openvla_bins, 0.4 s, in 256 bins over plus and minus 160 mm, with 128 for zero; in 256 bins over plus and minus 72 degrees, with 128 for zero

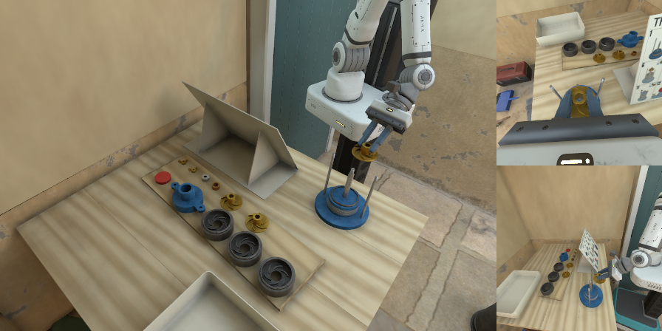R 334 -57 880, -57 81 8, -65 -51 57, 26. Base. Camera 778, 0 -74 -67

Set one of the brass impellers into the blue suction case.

100 155 114 128 128 128 1 128 128 128
